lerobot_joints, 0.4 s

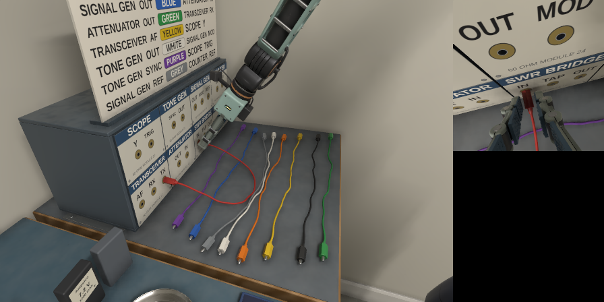R joints 4 52 -5 92 77 18 -96, 711 -25 68, 53 17 -83, 31 -95 1, 23. Torso joints 441. Camera 235 477 440, 54 -67 -51, -79 -62 -3
{"j1.pos": 3.8, "j2.pos": 51.7, "j3.pos": -5.4, "j4.pos": 92.4, "j5.pos": 77.4, "j6.pos": 17.5, "j7.pos": -96.2, "grip.pos": 16, "t1.pos": 441.5}

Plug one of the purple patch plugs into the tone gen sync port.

{"j1.pos": 3.6, "j2.pos": 46.1, "j3.pos": -7.2, "j4.pos": 96.2, "j5.pos": 72.5, "j6.pos": 21.7, "j7.pos": -95.0, "grip.pos": 16, "t1.pos": 441.5}
